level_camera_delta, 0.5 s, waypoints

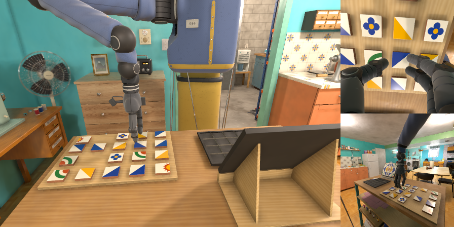R -147 364 661, 1 100 -1, -9 1 100, 38, tips 0 -31 177, 15 29 178, -15 30 178. Camera 1296, -1 39 92, 100 2 0

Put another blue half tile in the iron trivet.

R348510501500500501501t500500500i500500500m500500500
